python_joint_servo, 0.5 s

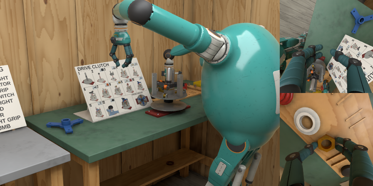R joints 86 44 -95 54 103 -67 -115, 592 -264 27, 0 0 -100, -77 64 0, 47, tips 0 -32 146, 12 32 147, -12 32 147. L joints 128 92 -109 109 -66 86 50, 401 349 314, 1 -1 -100, 97 24 1, 19, tips 0 19 145, 12 -17 147, -12 -17 147. Torso joints 479. Base. Camera -708 1471 604, 64 -72 -26, -75 -66 -1
right.servo_j([1.497, 0.764, -1.656, 0.939, 1.794, -1.161, -2.002])
right.gripper.move(0.047)
right.move_thumb(0.000, -0.032, 0.146)
right.move_index(0.012, 0.032, 0.147)
right.move_middle(-0.012, 0.032, 0.147)
left.servo_j([2.238, 1.610, -1.905, 1.908, -1.156, 1.499, 0.879])
left.gripper.move(0.019)
left.move_thumb(0.000, 0.019, 0.145)
left.move_index(0.012, -0.017, 0.147)
left.move_middle(-0.012, -0.017, 0.147)
torso.move(0.479)
base.move(0.000, 0.000, 0.000)

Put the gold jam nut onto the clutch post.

right.servo_j([1.497, 0.765, -1.656, 0.940, 1.793, -1.160, -2.001])
right.gripper.move(0.024)
right.move_thumb(0.000, -0.011, 0.140)
right.move_index(0.012, 0.016, 0.143)
right.move_middle(-0.012, 0.016, 0.143)
left.move_middle(-0.012, -0.018, 0.147)
